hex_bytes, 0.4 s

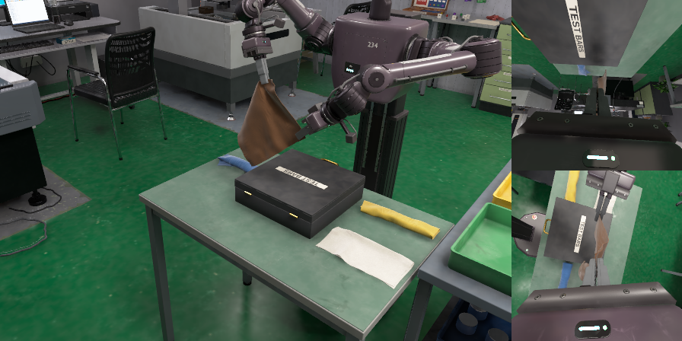R 32 386 1265, 24 92 -31, -41 -19 -89, 2. L 140 521 1171, -53 69 49, -69 -2 -72, 2. Base. Camera 797, 1 48 88, 100 -1 0

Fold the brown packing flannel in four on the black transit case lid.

7C682E8BE6ED88B8D8FFF85785F64C723A7E80BFFF800800800
